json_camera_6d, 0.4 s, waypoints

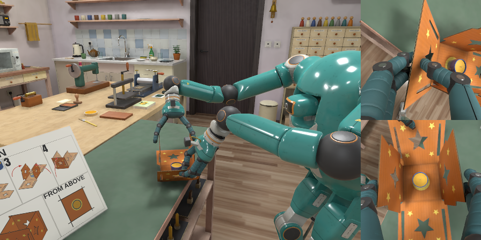R -22 69 969, 6 93 -36, -100 3 -8, 126, tips 0 -75 145, 12 74 146, -12 74 146. L 15 166 824, -53 73 43, -23 -62 75, 0, tips 0 6 144, 12 -7 147, -12 -5 146. Base. Camera 1319, 0 -94 -33
{"right": {"position": [-0.022, 0.069, 0.969], "rotation": [0.064, -0.363, -0.930, -0.996, 0.034, -0.081], "gripper": 0.126, "thumb": [0.000, -0.075, 0.145], "index": [0.012, 0.074, 0.146], "middle": [-0.012, 0.074, 0.146]}, "left": {"position": [0.015, 0.166, 0.824], "rotation": [-0.815, -0.302, -0.495, -0.228, -0.617, 0.753], "gripper": 0.000, "thumb": [0.000, 0.006, 0.144], "index": [0.012, -0.007, 0.147], "middle": [-0.012, -0.005, 0.146]}, "base": [0.000, 0.000, 0.000]}

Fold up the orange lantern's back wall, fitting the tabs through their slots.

{"right": {"position": [-0.022, 0.069, 0.969], "rotation": [0.064, -0.363, -0.929, -0.996, 0.033, -0.081], "gripper": 0.126, "thumb": [0.000, -0.074, 0.146], "index": [0.012, 0.074, 0.147], "middle": [-0.012, 0.074, 0.147]}, "left": {"position": [0.011, 0.143, 0.842], "rotation": [-0.832, -0.398, -0.386, -0.235, -0.378, 0.896], "gripper": 0.000, "thumb": [0.000, -0.018, 0.129], "index": [0.012, 0.019, 0.130], "middle": [-0.012, 0.017, 0.133]}, "base": [0.000, 0.000, 0.000]}
